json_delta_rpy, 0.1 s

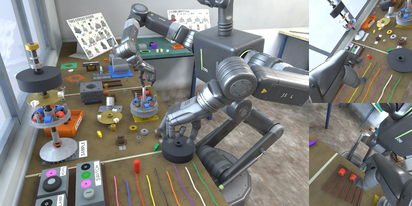R 344 -200 64, 0 0 -100, -99 14 0, 14, tips 15 26 124, 15 68 125, 6 43 74, -10 41 66, -21 39 59. L 506 368 176, 0 0 -100, -77 64 0, 34, tips 15 -22 125, 24 -71 126, 6 -71 125, -10 -41 66, -21 -39 60. Base. Camera 779 758 555, -39 -78 -50, -90 44 1

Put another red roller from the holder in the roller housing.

{"right": {"position": {"x": 0.1, "y": -0.9, "z": -4.0}}}
